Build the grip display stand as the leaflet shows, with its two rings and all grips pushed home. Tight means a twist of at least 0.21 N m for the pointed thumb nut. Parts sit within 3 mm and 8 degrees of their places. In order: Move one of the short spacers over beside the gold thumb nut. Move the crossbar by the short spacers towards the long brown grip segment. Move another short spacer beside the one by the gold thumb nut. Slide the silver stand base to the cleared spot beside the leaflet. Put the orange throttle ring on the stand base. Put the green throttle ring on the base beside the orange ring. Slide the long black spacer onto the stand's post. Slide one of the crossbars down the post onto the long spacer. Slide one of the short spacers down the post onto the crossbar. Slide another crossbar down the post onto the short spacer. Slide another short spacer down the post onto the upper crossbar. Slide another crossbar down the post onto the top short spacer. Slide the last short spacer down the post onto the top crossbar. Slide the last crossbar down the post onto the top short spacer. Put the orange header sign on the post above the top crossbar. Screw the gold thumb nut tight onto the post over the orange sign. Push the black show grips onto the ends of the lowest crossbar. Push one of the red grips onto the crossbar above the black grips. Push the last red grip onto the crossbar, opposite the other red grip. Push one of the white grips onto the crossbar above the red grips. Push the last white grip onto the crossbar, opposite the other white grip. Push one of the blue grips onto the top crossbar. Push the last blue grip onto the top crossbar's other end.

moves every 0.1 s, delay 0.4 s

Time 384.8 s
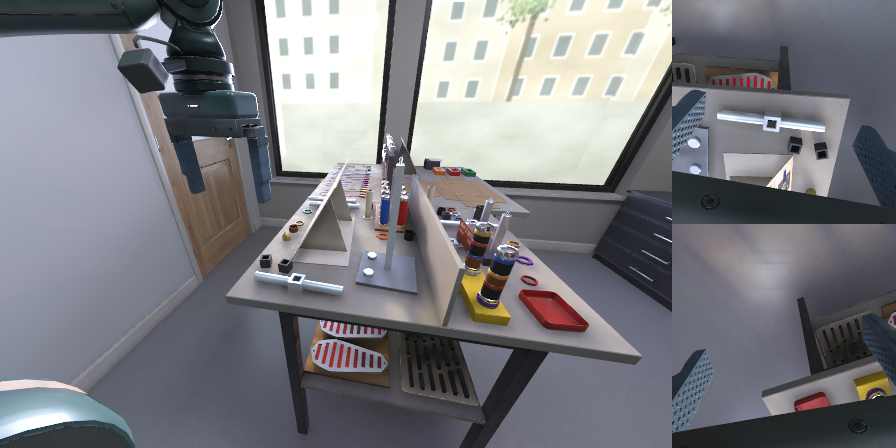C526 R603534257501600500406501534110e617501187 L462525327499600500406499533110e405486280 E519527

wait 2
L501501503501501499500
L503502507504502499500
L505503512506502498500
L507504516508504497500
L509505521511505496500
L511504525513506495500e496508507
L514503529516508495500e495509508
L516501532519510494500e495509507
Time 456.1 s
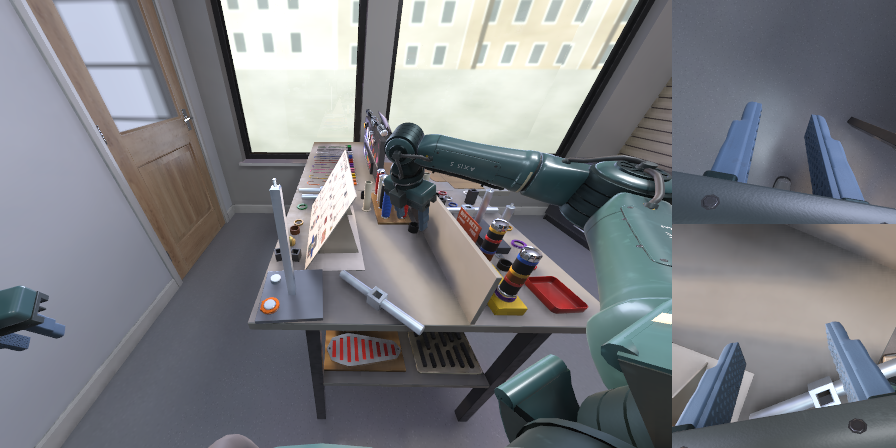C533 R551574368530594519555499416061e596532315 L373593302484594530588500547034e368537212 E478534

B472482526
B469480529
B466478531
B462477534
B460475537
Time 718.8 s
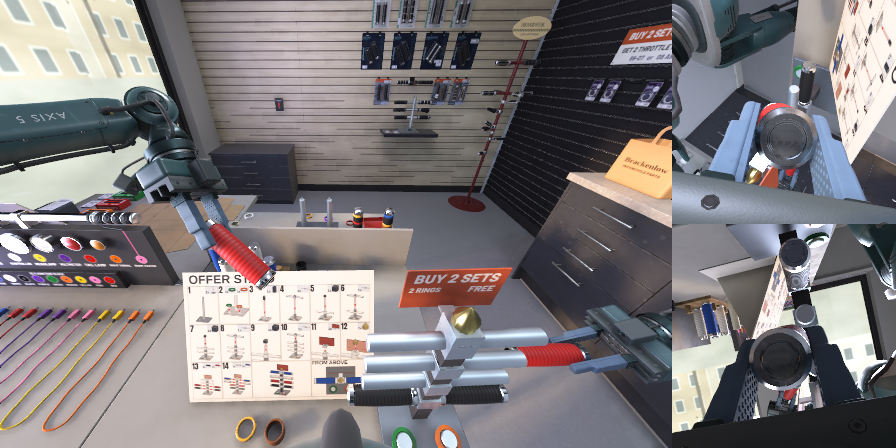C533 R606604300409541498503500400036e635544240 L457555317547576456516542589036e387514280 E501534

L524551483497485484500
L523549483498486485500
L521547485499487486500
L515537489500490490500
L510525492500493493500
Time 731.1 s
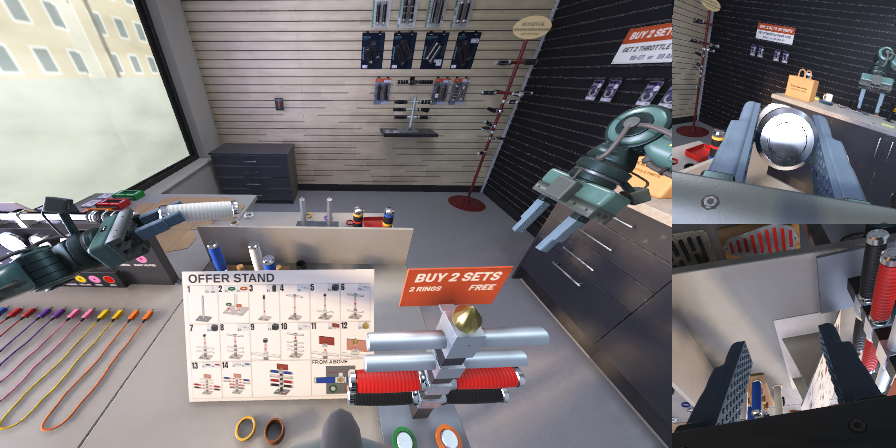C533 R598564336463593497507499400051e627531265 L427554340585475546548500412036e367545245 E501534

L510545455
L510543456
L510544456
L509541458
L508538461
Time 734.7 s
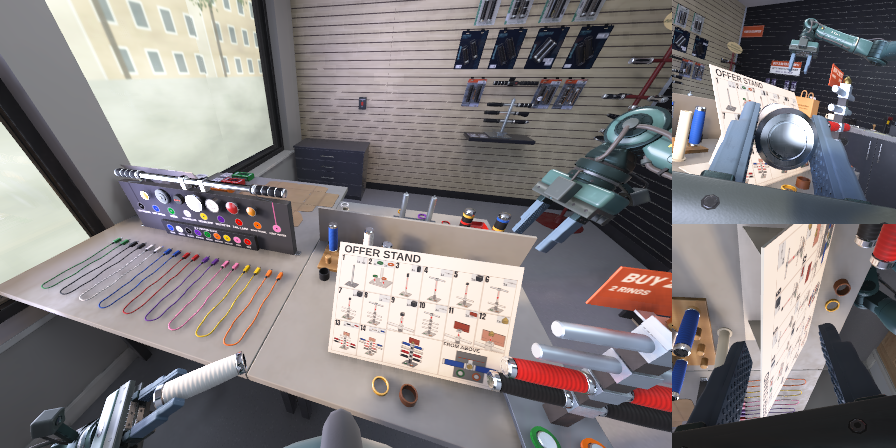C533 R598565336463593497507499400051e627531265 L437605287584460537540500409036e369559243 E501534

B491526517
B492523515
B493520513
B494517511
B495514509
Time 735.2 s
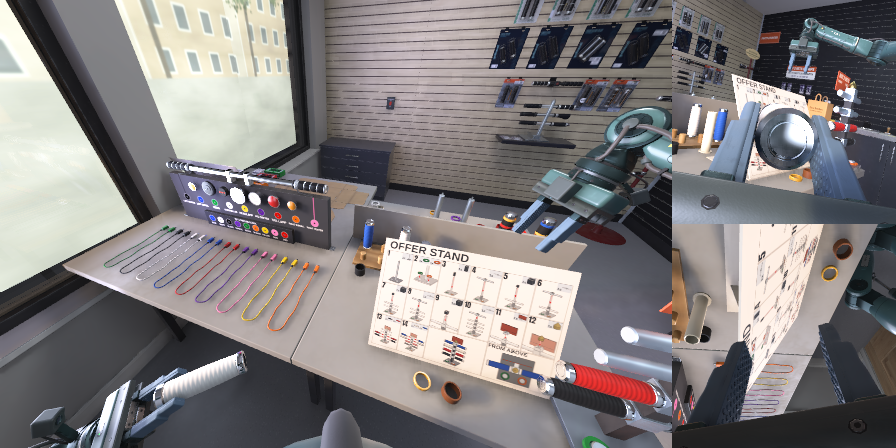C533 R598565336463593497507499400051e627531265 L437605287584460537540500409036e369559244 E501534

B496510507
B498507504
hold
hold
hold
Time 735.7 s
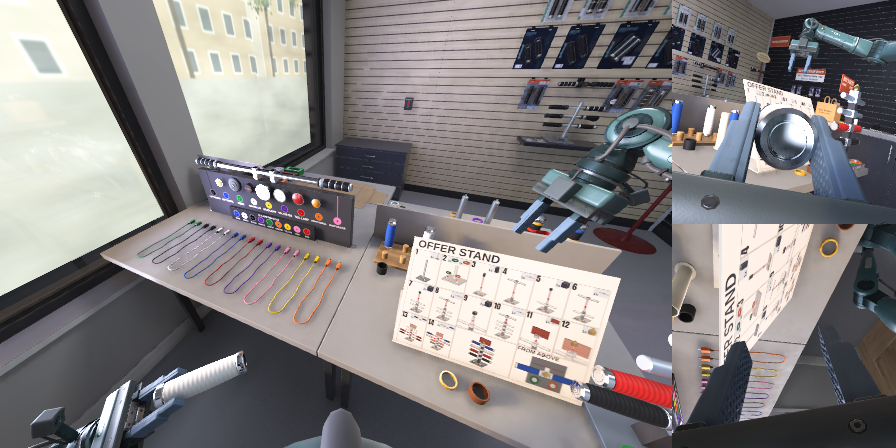C533 R598565336463593497507499400051e627531265 L437605287584460537540500409036e369559244 E501534

hold
hold
hold
B504500507
B511501520
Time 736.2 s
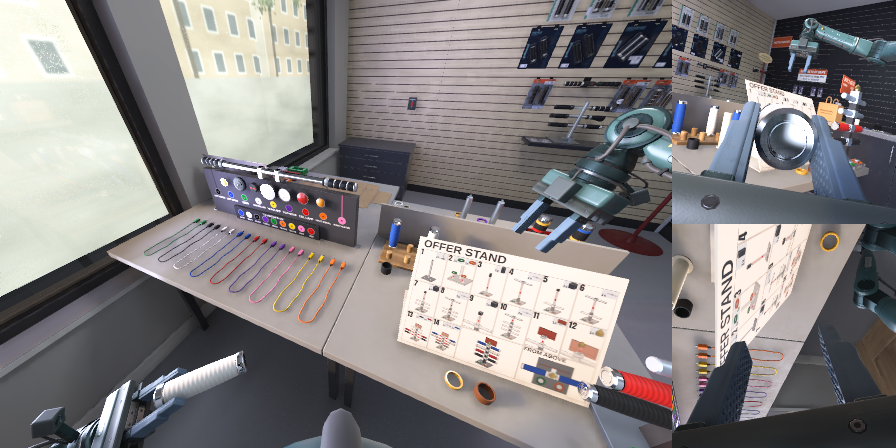C533 R598565336463593497507499400051e626531265 L437605287584460537540500409036e369559244 E501534

B519503537
B527505551
B532506561
B535507566
B535507566
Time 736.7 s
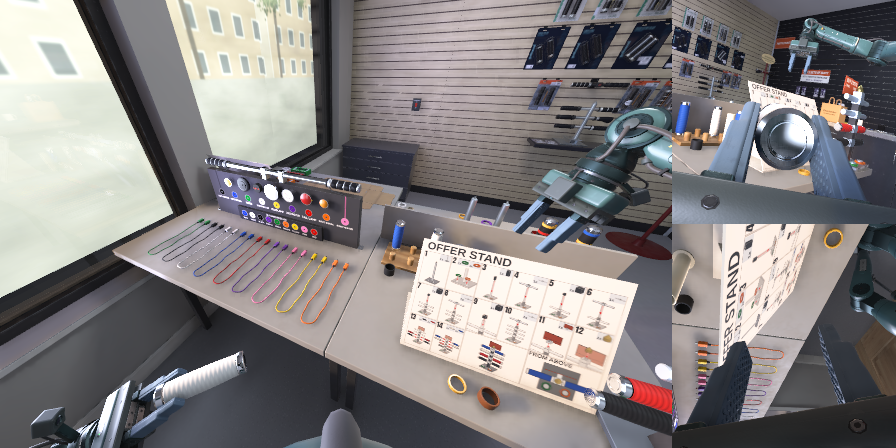C533 R598565336463593497507500400051e626532266 L437605288584460537540501409036e369559244 E501534

B533506562
B528505554
B521504541
B513502525
B505501510
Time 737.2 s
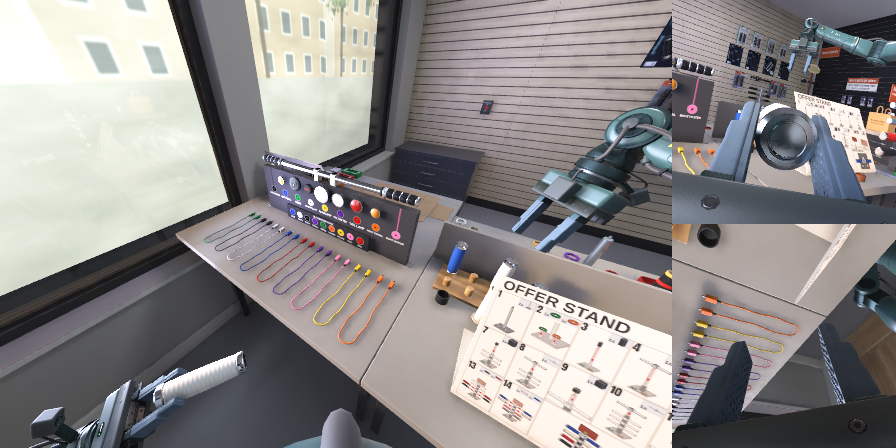C533 R598565336463593497507499400051e626531265 L437605287584460537540500409036e369559243 E501534

hold
hold
hold
hold
E497500
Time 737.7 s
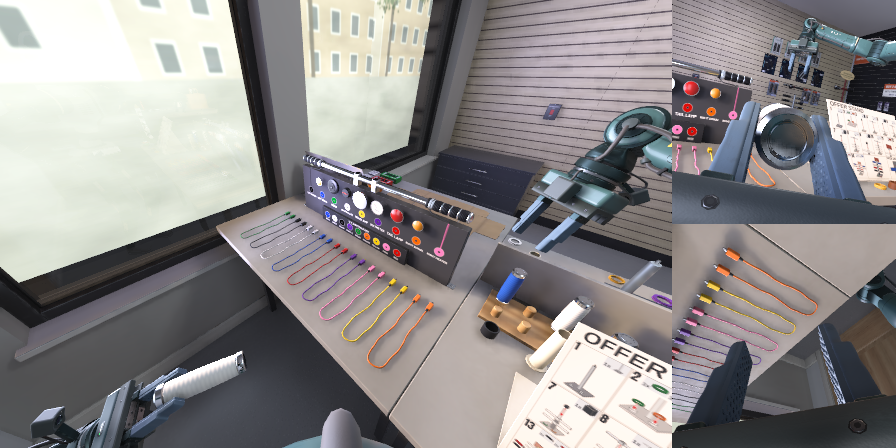C533 R598565336463593497507499400051e627531265 L437605287584460537540500409036e369559243 E501534

E479500
E449500
E415500
E389500
E377500
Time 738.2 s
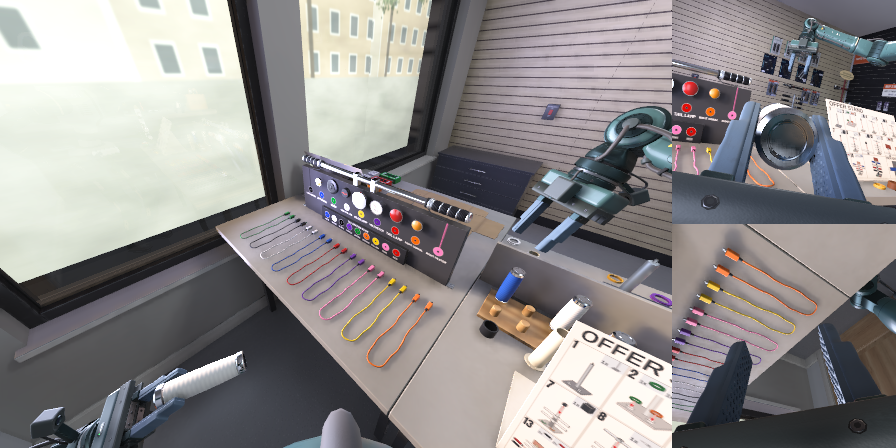C533 R598565336463593497507499400051e626531265 L437605287584460537541500409036e369559243 E501534

E383500
E405500
E440500
hold
hold
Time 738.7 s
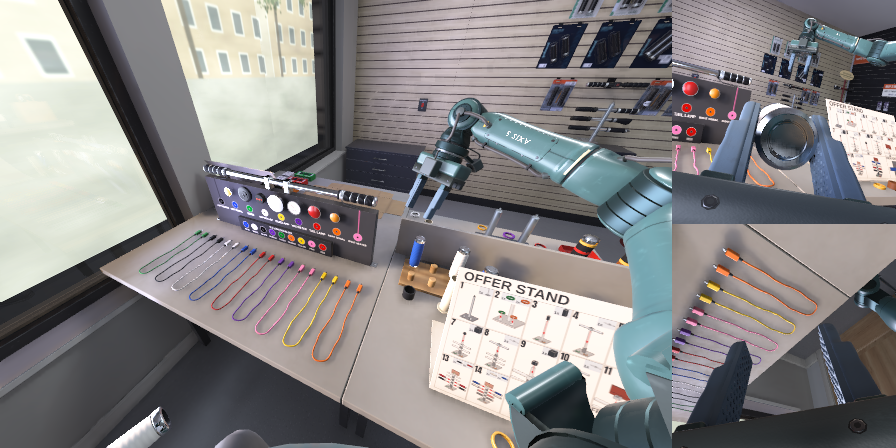C533 R542565367468593481549499413051e598531315 L417605254560460569576500435036e374559186 E476534

hold
hold
hold
hold
R507507507503500498504
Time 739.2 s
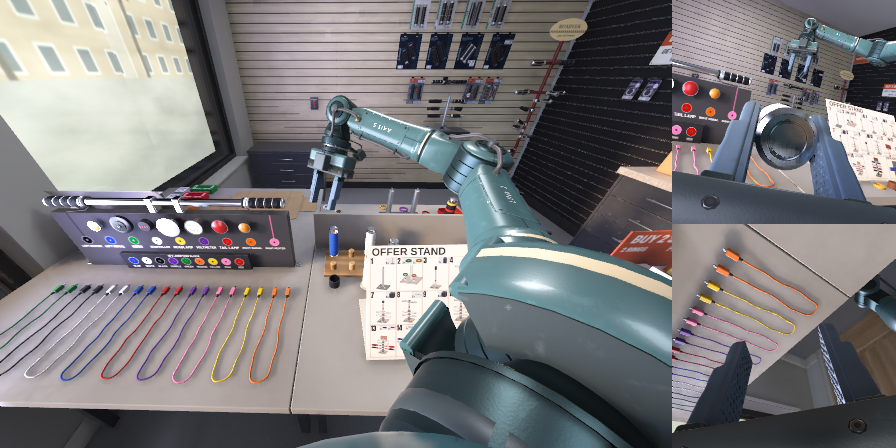C533 R492565373476593472575499434051e562531342 L412605225534460585593500464036e395559146 E456534

R514515515506500495500
R522524524509499492500
R529531532512499490500
R533535536513499489500
R534536537514499488500
R534536537515499488500
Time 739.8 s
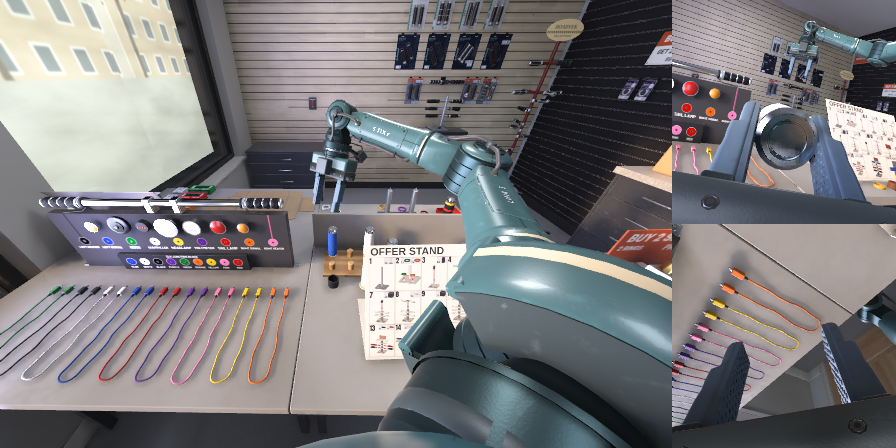C533 R496569377481595477575500434055e563532342 L412605224533460585593500464036e395559146 E456534

R534535537515499488500
R534535538515500488500
R534535538515500488500
R532533536514499488500e498506501
R529530532513499490500
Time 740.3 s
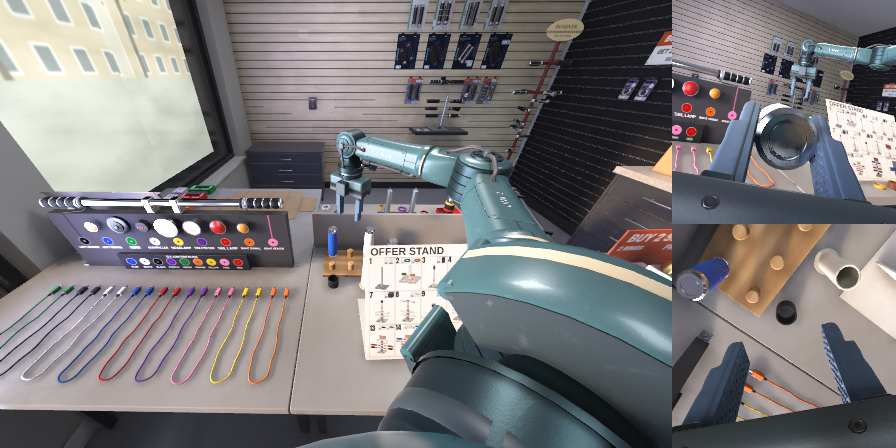C533 R514588397502600502576500435055e565536342 L412605224533460585593500464036e395559146 E456534

R521522525511499493500
R514515517507499495500
R507507508504500497500
hold
hold
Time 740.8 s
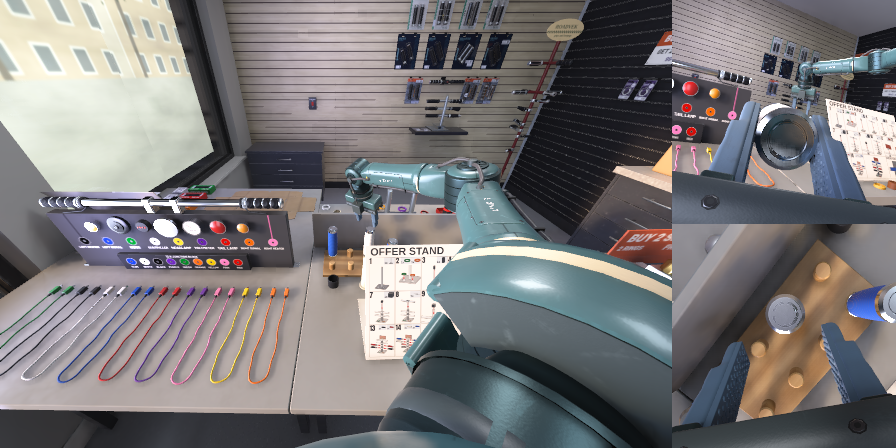C533 R531606416523594527577499436055e563540342 L412605224533460585593500464036e395559146 E456534

hold
R501510501
R502521502
R502527501
R500526500500500501500
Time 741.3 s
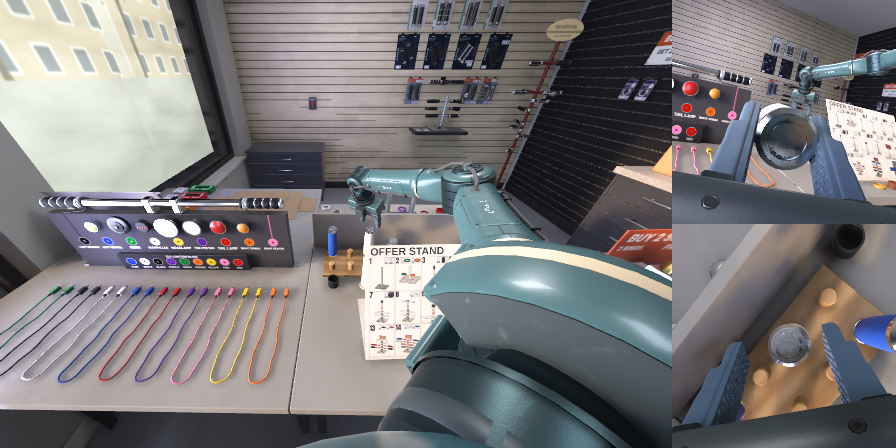C533 R534609419526591531577500436055e563542343 L412605224533460585593500464036e395559146 E456534

R500521499
R500516499
hold
R500502500
hold
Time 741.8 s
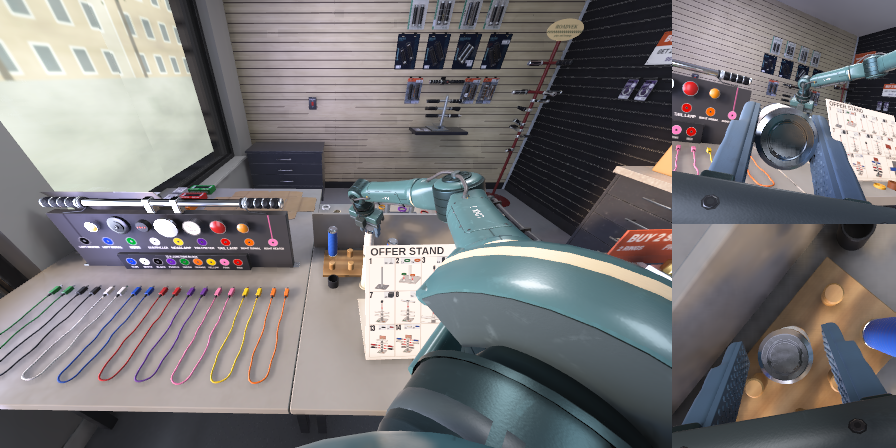C533 R535620419526591531577500436055e560546343 L412605224533460585593500464036e395559146 E456534

R500500500500500500460
R500500500500500500460
R500500500500500500460
R501500500500500500460
R500500500500500500463
hold
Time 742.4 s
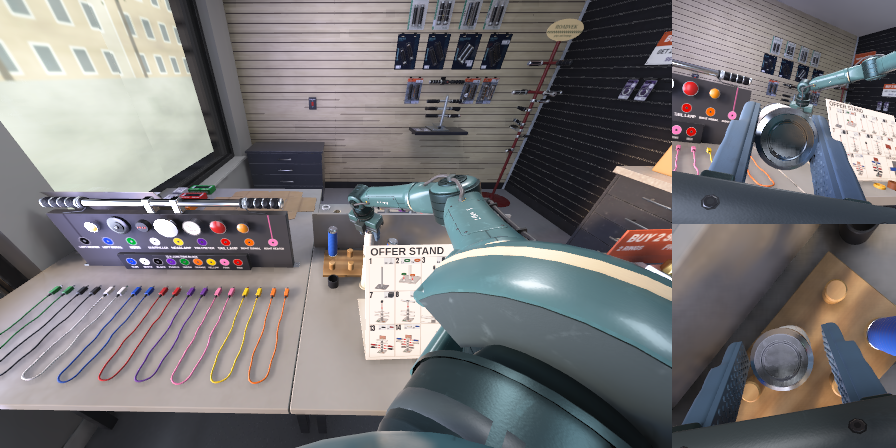C533 R534623419526591531577500436055e559547343 L412605224533460585593500464036e395559146 E456534

hold
hold
R500488501 L506491506
R500476501 L512481514
R500466501 L518470522e506491489
R500459500 L523462528e508490486
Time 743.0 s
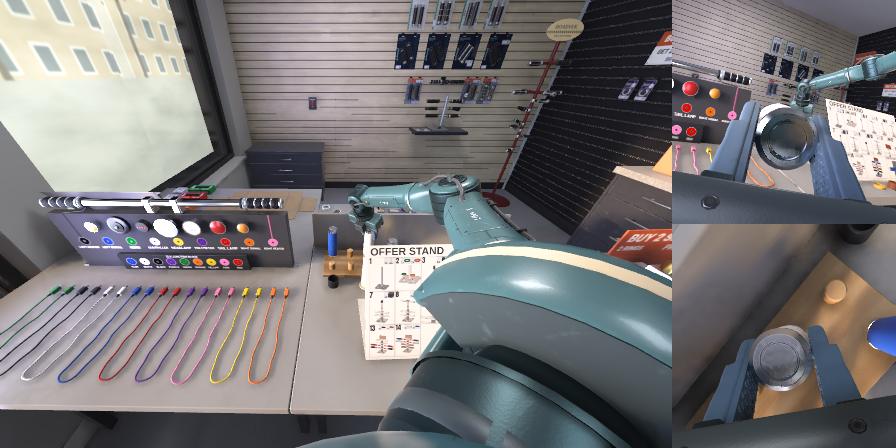C533 R534623419526591531577500436036e559547343 L412605224533460585593500464036e395559146 E456534

R499449500 L524456531e507490488
R499442501 L519453533e502490494
R499438501 L507452533e499491499
R499438501 L493451532
R499437501 L477455528500501500500
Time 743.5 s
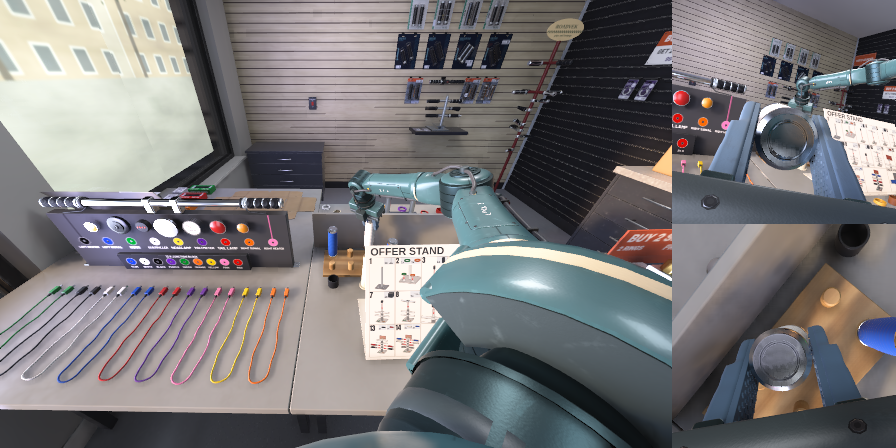C533 R535610419526591531577501436036e563542343 L419593234533460585593500464036e397555142 E456534

R499438501 L464459524
R499440501e489478501 L455463521
R500444501e487478501 L451466519
R500456501e488483501 L449468517
R499471500e491487500 L448469516
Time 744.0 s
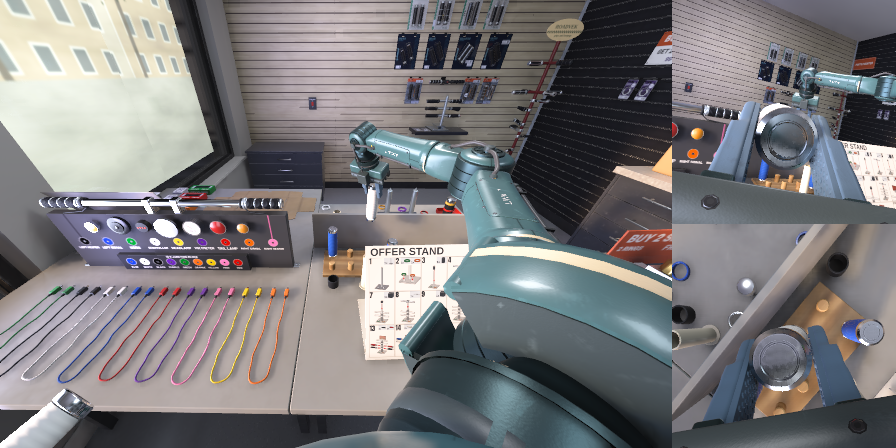C533 R534577419525592531577501436036e564533342 L420568251534460585593501463036e396550141 E456534

R500486500 L449470516
L453473515
L464479511
L476486508
R500499500 L489493504
